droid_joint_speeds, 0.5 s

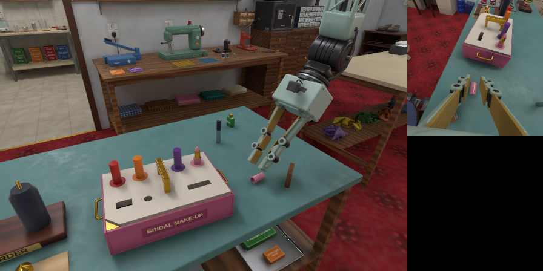R joints -12 54 121 91 38 8, 639 337 78, -4 62 -79, 100 7 0, 29. Torso joints 235. Camera 228 739 478, 76 -41 -50, -47 -88 0

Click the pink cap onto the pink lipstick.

[0.00, 0.03, 0.01, 0.07, -0.01, -0.07, 0.84, 0.000]
